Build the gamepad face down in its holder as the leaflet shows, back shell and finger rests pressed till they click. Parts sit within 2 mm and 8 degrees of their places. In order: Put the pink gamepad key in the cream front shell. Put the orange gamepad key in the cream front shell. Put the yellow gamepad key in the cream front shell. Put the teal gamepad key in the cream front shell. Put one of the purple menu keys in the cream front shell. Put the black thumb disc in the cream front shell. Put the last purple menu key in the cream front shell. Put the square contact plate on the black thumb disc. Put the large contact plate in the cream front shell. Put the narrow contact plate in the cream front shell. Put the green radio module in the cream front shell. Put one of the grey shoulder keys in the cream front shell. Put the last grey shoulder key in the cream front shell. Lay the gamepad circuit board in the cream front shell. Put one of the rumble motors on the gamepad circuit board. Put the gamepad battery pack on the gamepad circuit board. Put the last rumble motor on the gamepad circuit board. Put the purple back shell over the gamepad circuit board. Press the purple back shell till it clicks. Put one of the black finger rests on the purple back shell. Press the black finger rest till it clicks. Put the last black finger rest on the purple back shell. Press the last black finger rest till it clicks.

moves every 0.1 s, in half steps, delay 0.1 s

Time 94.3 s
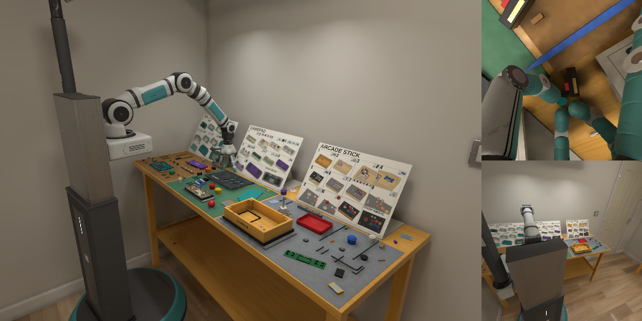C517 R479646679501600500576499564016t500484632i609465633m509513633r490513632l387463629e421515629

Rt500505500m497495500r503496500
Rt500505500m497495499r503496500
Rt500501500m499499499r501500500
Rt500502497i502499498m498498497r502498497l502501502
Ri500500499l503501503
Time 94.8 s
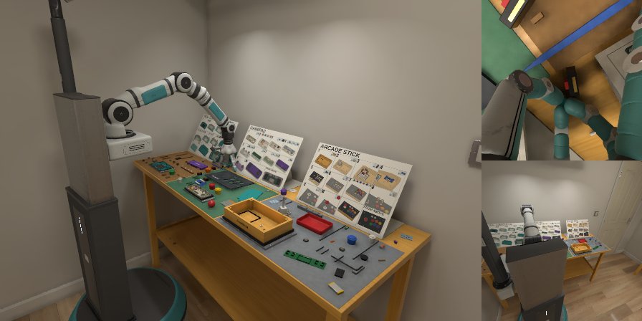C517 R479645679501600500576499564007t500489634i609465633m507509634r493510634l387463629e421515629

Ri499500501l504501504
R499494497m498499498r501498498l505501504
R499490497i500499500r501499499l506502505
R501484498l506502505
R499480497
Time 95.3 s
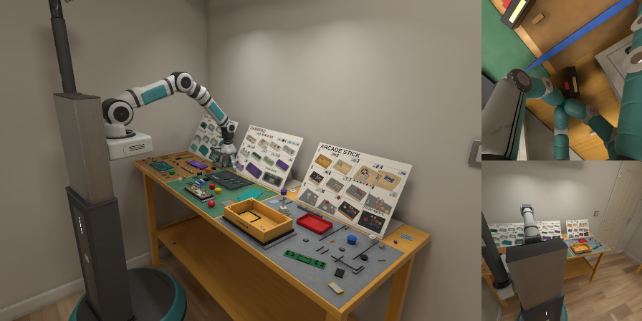C517 R479645679501600500576499564007t500488632i607465634m507509633r492510633l392465633e421515629

R499478497t500502499i499501500l504501503
R498476499
R499478497
R501480498i496501503
R501486498
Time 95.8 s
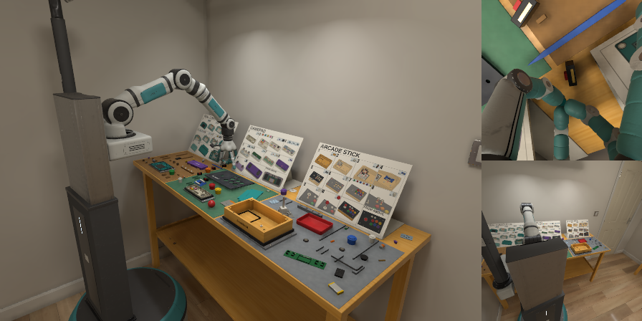C517 R479640679501600500576499564007t500489632i606466635m507509633r492510633l398467638e420511628

hold
hold
hold
R485498488
R470496473
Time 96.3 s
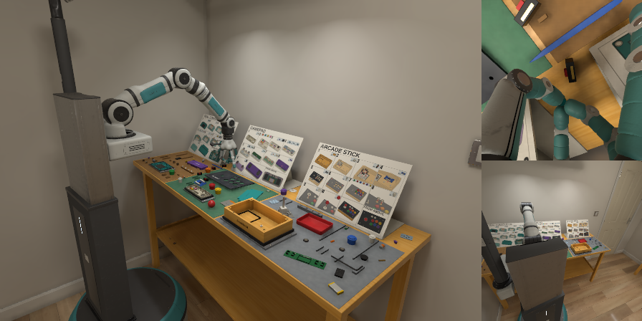C517 R479638679501600500576499564007t500489632i602467638m507509633r492510633l398467638e420510627

R454494458
R442492445
R435492430499502502500
R433490418499504502500
R439490410500506500500
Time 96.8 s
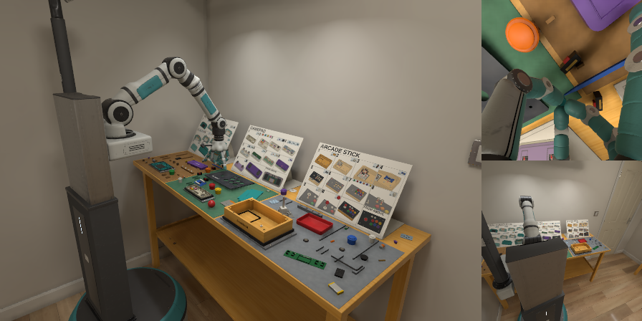C517 R465637665500600500577500564007t500489632i601467638m507509633r492510633l398467638e415498623

R445488404500506500500
R456488399499508502500
R465490396499512502500
R471492394500514500500
R474492391500514500500
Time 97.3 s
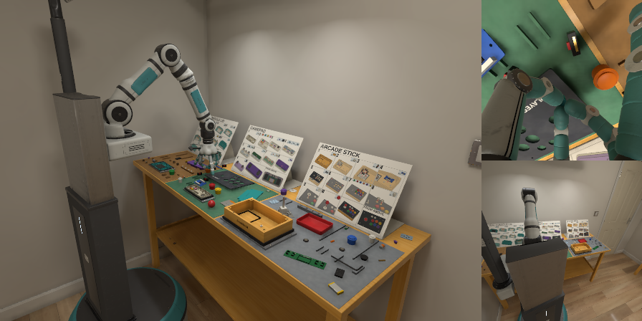C517 R452634638500600501582499557007t500489632i601467638m507509633r492510633l398467638e411484611

R476494392498516499500
R476496392498516499500
R475498394498514499500
R472500395499514502500
R471504403499512502500
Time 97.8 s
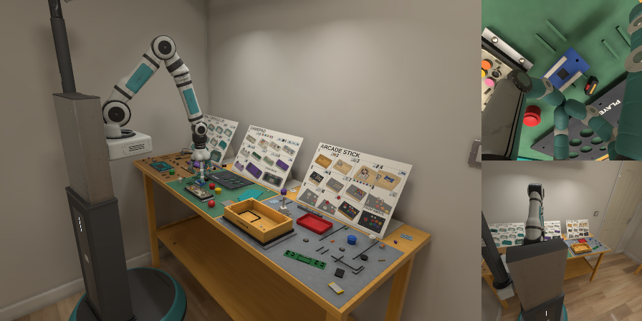C517 R445634609501600500589499545007t500489632i601467638m507509633r492510633l398467638e410477596

R473508414498508499500t500503498m499499499r502499499
R475512432498504499500
R479516449498504499500
R488522472
R495524490
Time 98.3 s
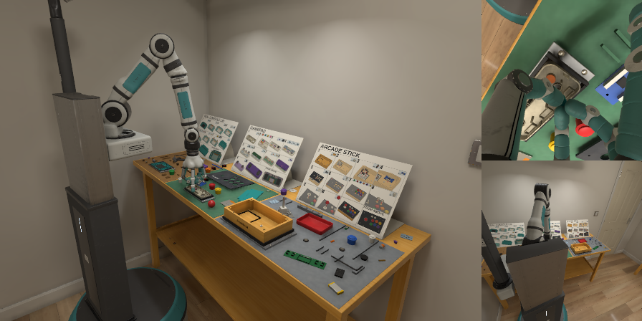C517 R439637590501600500592499539007t500489632i601467638m507509633r492510633l398467638e412476585

R501514498
R500504500
hold
hold
hold
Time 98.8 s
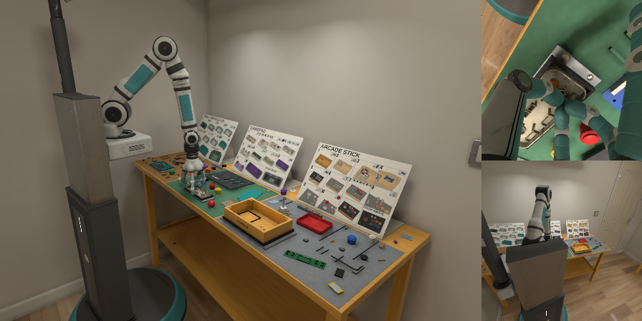C517 R439640589501600500592499539007t500489632i601467638m507509633r492511633l398467638e415478585

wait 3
R500500500
hold
R498498499
hold
R498500499
R498506499
R496508499
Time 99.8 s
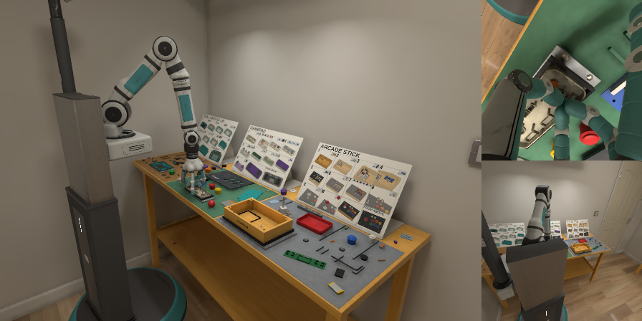C517 R439640590501600500592499539007t500489632i601467638m507509633r492511633l398467638e415478585

R497506497
R499502497
hold
hold
R498500499
hold
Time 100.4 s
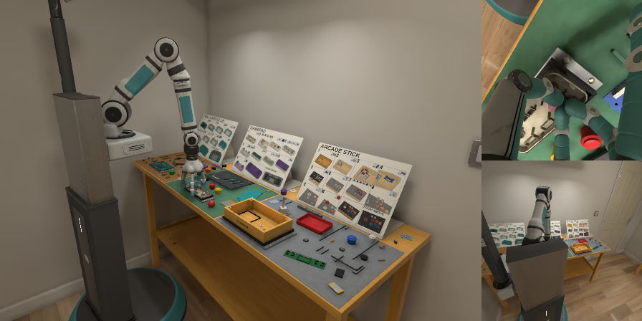C517 R439642589501600500592499539007t500489632i601467638m507509633r492511633l398467638e417479585

hold
R498500499
R498502499
hold
hold
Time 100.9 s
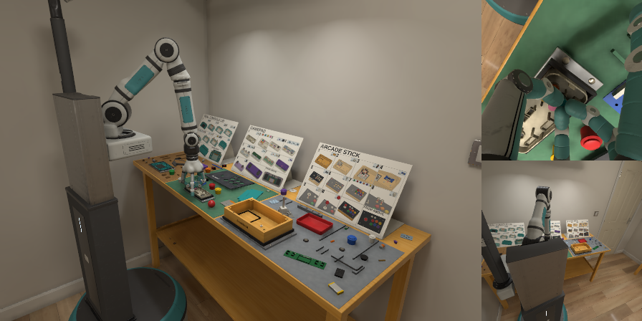C517 R439642589501600500592499539007t500489632i601467638m507510633r492511633l398467638e417480586

hold
hold
Rt500501499m498499499
Rm499500500r500499500
Rt500499500m500501500r500501500
Rm501501500
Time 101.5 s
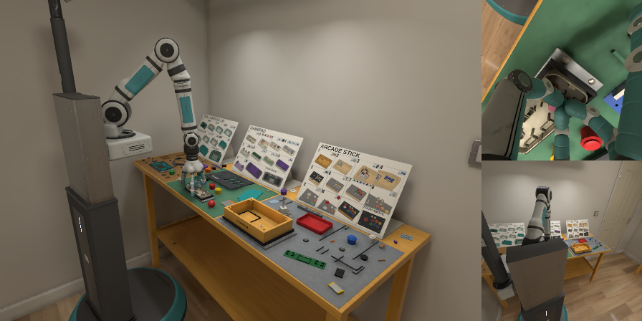C517 R439642590501600500592499539008t500489632i601467638m507510633r492511633l398467638e417480586

Rt500498500r499501500
Rt500498500m501501500r499502500
Rt500497500m502502500r498503500
Rt500498500r498503500
hold
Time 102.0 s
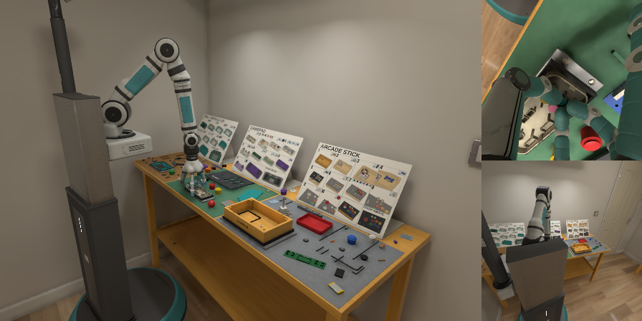C517 R438642590501600500592499539013t500486632i601467638m509511633r491513633l398467638e417480586

R501496498m500501500r498502501
R501492498
R498486499i503499498r500500501l497499498
R498480499i507498495r501498500l493498495
R498476499t500499500i508498493l492498493
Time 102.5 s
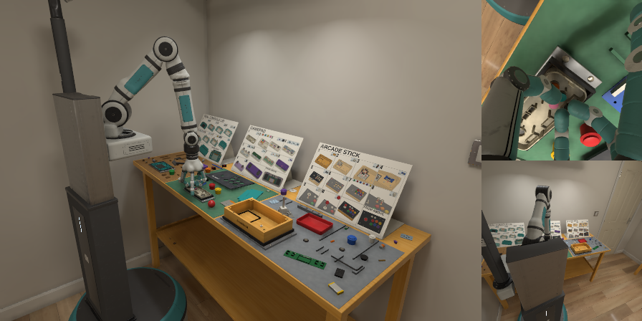C517 R439640590501600500592499539015t500486632i603466637m509513633r490514634l397466637e416479585

R498476499i507498494l493498494
R498476499i505498495r501499499
R499478497i504499497
R499488497l496499496
Ri501500499
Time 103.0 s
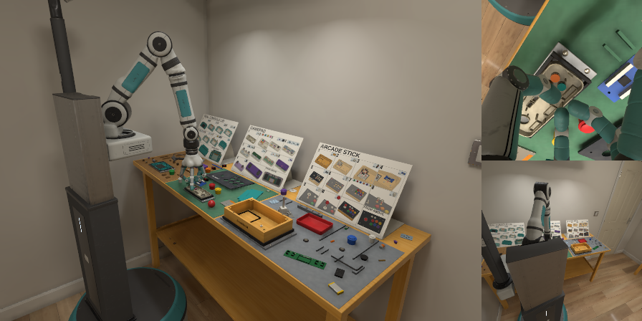C517 R438634589501600500592499539014t500485632i612463629m509513633r491512633l390464632e410474584

Rl496499496
hold
R499496502500498500500t500498500i503499497m501501499r499502500
R494490515498494499500i504499496
R488484532498486499500
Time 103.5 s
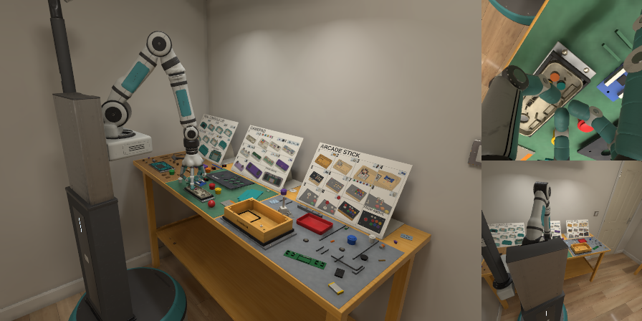C517 R439634590501600499592499540016t500484632i610464632m509513633r491513632l390464632e410474584

R478484556497472501500m501501500
R470484576496458500500i502499498
R464488587496446500500
R461490590495438502500
R459492587495436502500i503499497
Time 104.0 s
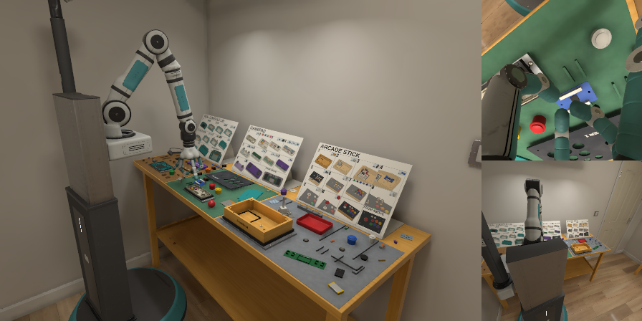C517 R432630606502600496575501566018t500483632i610464632m510514632r490514633l390464632e402471595

R459494583494436504500
R459494576494436504500
R457494571494436504500
R456496569493436506500
R457496567493436506500
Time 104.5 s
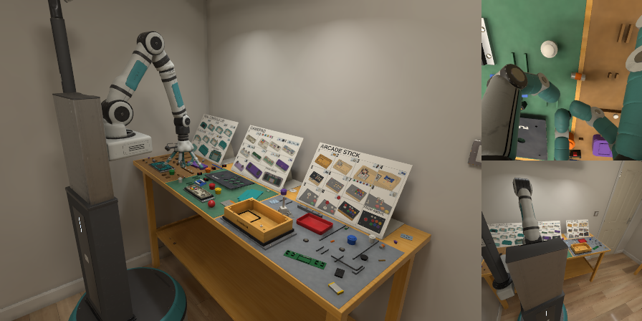C517 R420628631503599490517509598018t500483632i611464631m510514632r490514633l390464632e393471608

R457496567493438506500
R454496564493438508500
R453498561494436510500
R451498560494436510500
R449496559492438510500
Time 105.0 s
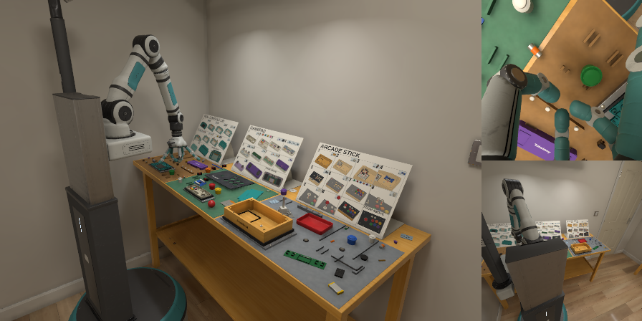C517 R408628649504599484457516589018t500483632i611464631m510514632r490514633l390464632e385474619

R448496561492438510500
R444498560493438512500
R443498559493438512500
R441498558493438512500
R436498559492438514500
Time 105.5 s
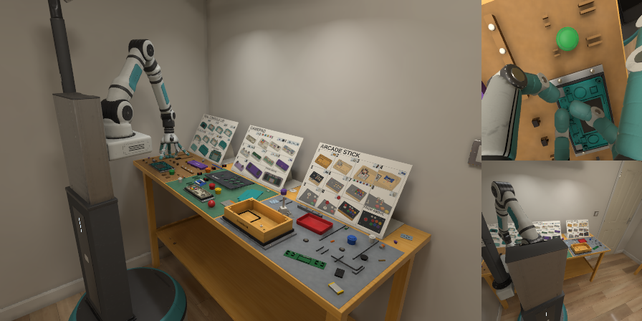C517 R392628666505598479414515548018t500483632i611464631m510514632r490514633l390464632e376478629

R432498559492438514500
R427498562492438514500
R420498561492438516500
R416498562492440516500
R413500558492444516500
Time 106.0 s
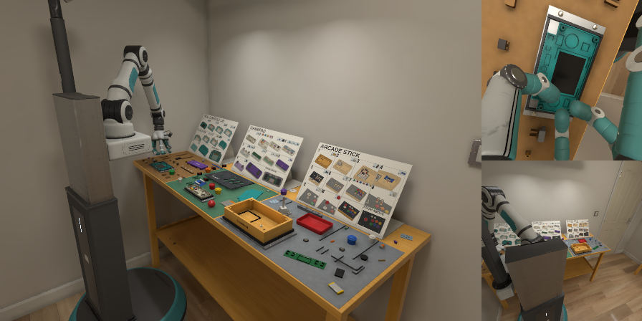C517 R372627683506596474401504490018t500483632i611464631m510514632r490514633l390464632e365484638

R415500553492450514500
R425500544496462511500
R438502534496472509500
R453502522498482506500
R469502514499490504500
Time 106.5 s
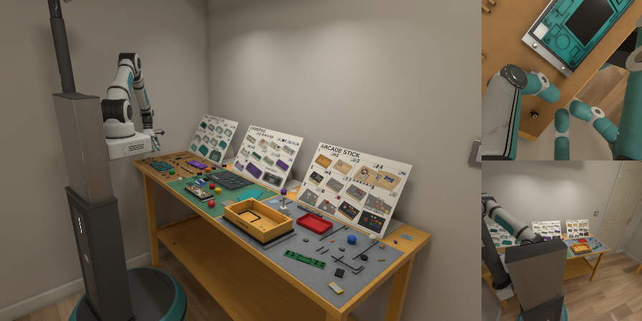C517 R353628695507595470411493455018t500483632i611464631m510514632r490514633l390464632e353493645

R485502505
R496500499501498503500
hold
hold
hold
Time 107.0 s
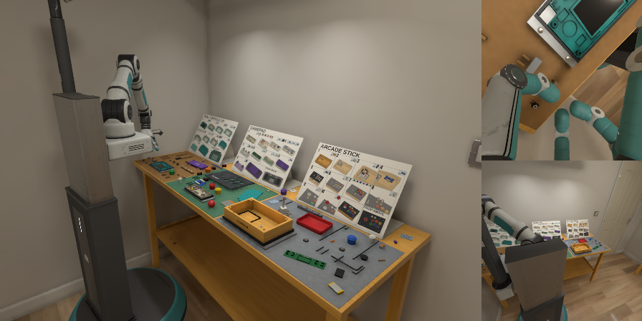C517 R349629698506595470414490451018t500483632i611464631m510514632r490514633l390464632e351494646

hold
hold
R501496496
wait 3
R499510502
R499522504
R497528501
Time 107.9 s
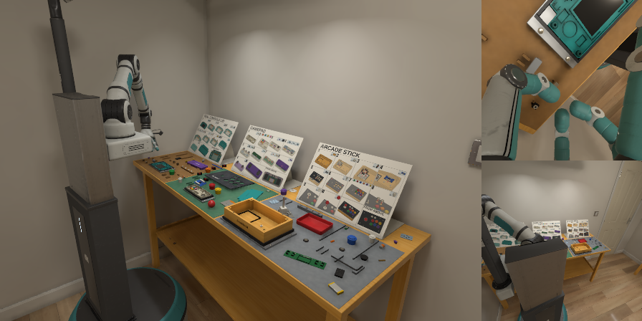C517 R349629698506595470414490451018t500483632i611464631m510514632r490514633l390464632e351495647

R498526499
R500522496
R501516496
R501508498
R501504498
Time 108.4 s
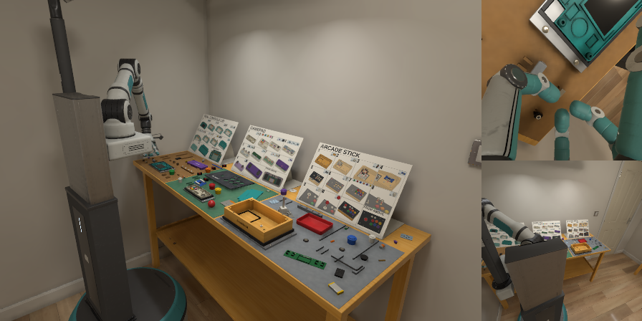C517 R349636698506595470414490451018t500483632i611464631m510514632r490514633l390464632e351500650

R499502491
R499500487
R500496485
R500496485
R499498487
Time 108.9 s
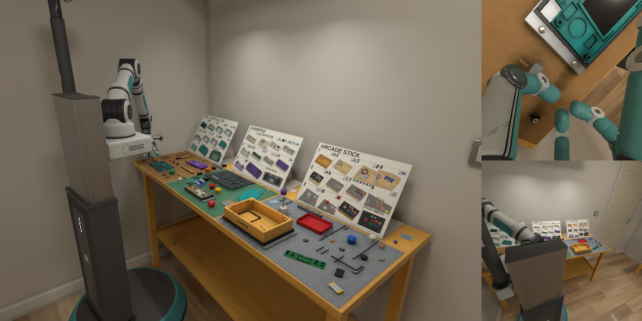C517 R348637697506595470414490451018t500483632i611464631m510514632r490514633l390464632e351499650

R500498485
R500498485
R499498487
R500498485
R500498485
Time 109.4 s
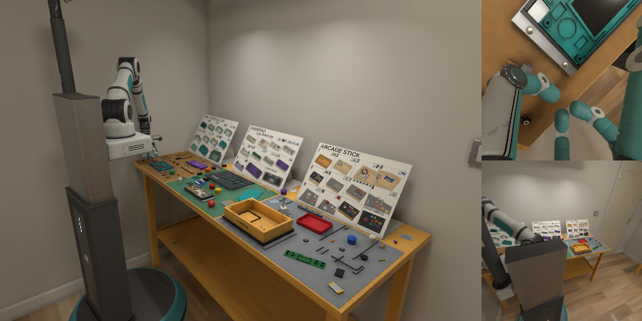C517 R348637693506595470414490451018t500483632i611464631m510514632r490514633l390464632e351498648

R501498486
R501498486
R500498485
R499496487
R499496487
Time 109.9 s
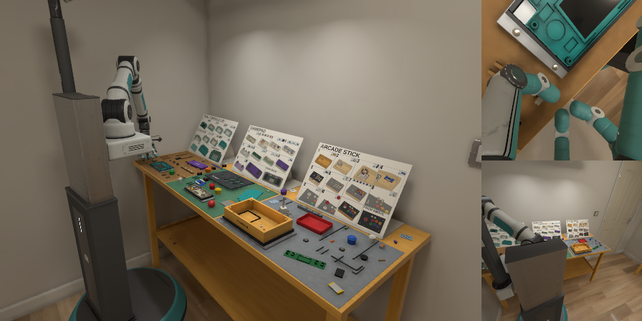C517 R348637690506595470414490451018t500483632i611464631m510514632r490514633l390464632e351496647

R500498485
hold
hold
R500494500
R501488503
